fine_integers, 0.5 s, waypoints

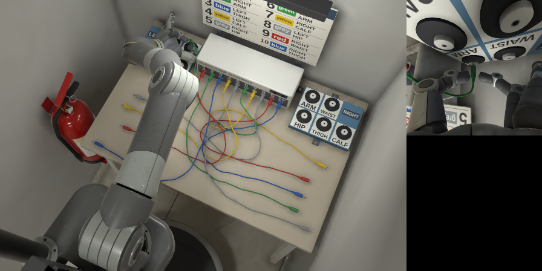R 791 283 58, 73 -22 -65, 34 94 6, 16, tips 0 -21 158, 30 122 159, 0 19 160, -30 121 160. Base. Camera 61 -271 1470, 29 21 -93, 52 -85 -3
79113,28270,5804,4228,22367,-1094,1627,0,-2071,15789,3034,12183,15925,0,1886,15991,-3034,12088,16008,0,0,0

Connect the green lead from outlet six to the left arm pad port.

80053,28112,6162,3880,20911,-962,685,0,-1779,15787,3034,12480,15681,0,1379,15992,-3034,12447,15694,35,0,-10
